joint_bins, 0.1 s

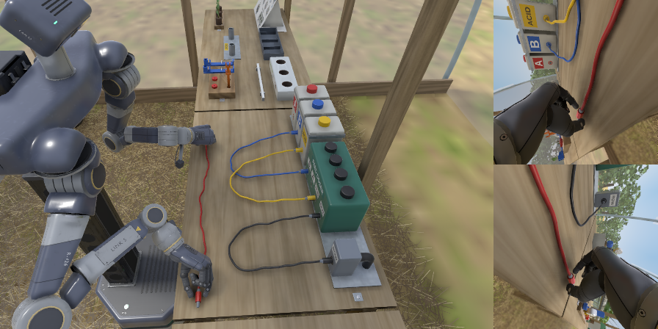R joints 94 60 -133 131 -17 -91 39, 333 -372 17, 0 -73 -69, 100 0 0, 12, tips 15 27 124, 15 66 125, 6 43 74, -10 40 66, -22 39 60. L joints -17 -17 -17 126 -60 -90 5, 330 248 17, -2 73 -68, -100 -2 0, 12, tips 15 -29 125, 16 -67 125, 7 -44 74, -10 -40 66, -21 -39 59. Torso joints 559. Base. Camera 448 -692 845, 4 69 -72, 100 -5 0

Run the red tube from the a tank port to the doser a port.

127 129 128 128 128 127 129 18 128 129 128 129 127 128 128 128 128 128 128 128 128 128 128 128 128 127 128 128 127 129 15 128 127 128 128 130 128 128 128 128 128 128 128 128 128 128 127 128 128 128
